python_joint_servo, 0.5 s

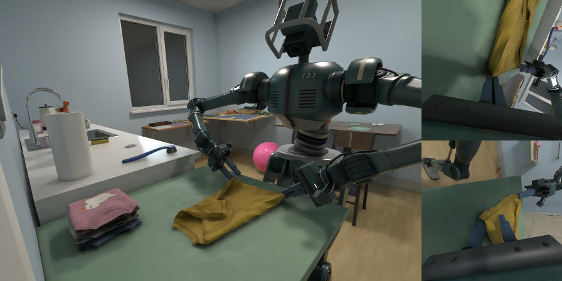R joints 64 65 -98 118 121 -32 17, 339 -108 870, -1 81 -58, -2 58 81, 32. L joints 67 65 -103 120 -60 27 20, 334 102 868, 1 -81 -58, 0 -58 81, 2. Torso joints 402. Base. Camera 897 369 1182, -66 -71 -23, -72 69 -5
right.servo_j([1.115, 1.140, -1.702, 2.060, 2.105, -0.550, 0.301])
right.gripper.move(0.032)
left.servo_j([1.173, 1.131, -1.791, 2.086, -1.055, 0.479, 0.341])
left.gripper.move(0.002)
torso.move(0.402)
base.move(0.000, 0.000, 0.000)

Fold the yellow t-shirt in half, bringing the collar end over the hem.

right.servo_j([1.116, 1.141, -1.708, 2.072, 2.091, -0.541, 0.315])
left.gripper.move(0.003)
